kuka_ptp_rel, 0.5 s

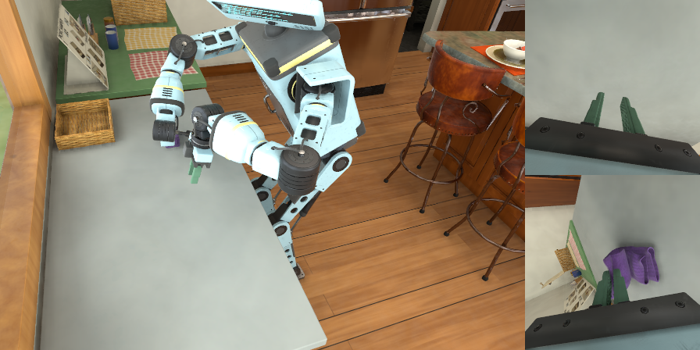R joints 118 -8 -127 68 -82 113 -100, 474 -117 857, -15 -82 -55, 8 54 -84, 6. L joints 113 62 -86 127 76 -85 64, 453 266 940, 26 -1 -97, 3 100 0, 30. Torso joints 410. Base. Camera 596 1180 1741, -28 -70 -65, -94 33 5

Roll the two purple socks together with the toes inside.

R: PTP_REL {A1 -0.75, A2 -1.04, A3 0.08, A4 -1.95, A5 0.12, A6 0.29, A7 -0.25}
R: GRIP(5.4)
